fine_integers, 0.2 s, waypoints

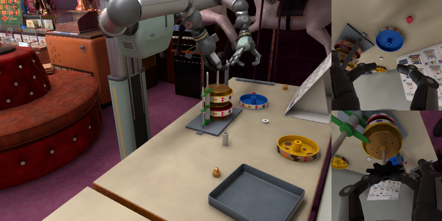R 469 -42 1048, 29 40 -87, -73 68 7, 17, tips 0 -20 129, 23 77 145, 0 15 131, -23 78 145. L 514 232 981, 32 -39 -86, 68 73 -8, 42, tips 0 31 129, 23 -102 129, 0 -29 130, -23 -99 132. Base. Camera 942 -1075 1385, -54 73 -43, 82 57 -6
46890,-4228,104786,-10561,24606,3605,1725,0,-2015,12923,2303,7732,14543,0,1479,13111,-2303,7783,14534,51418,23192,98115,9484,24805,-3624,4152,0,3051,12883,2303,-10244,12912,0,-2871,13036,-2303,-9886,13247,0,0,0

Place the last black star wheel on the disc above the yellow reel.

46911,-4216,103421,-10557,24604,3604,265,0,-140,11718,2303,7722,14550,0,-1323,11083,-2303,7709,14580,51438,23193,98110,9484,24806,-3620,4153,0,3088,12869,2303,-10216,12913,0,-2965,13042,-2303,-10286,12866,7,-4,-2
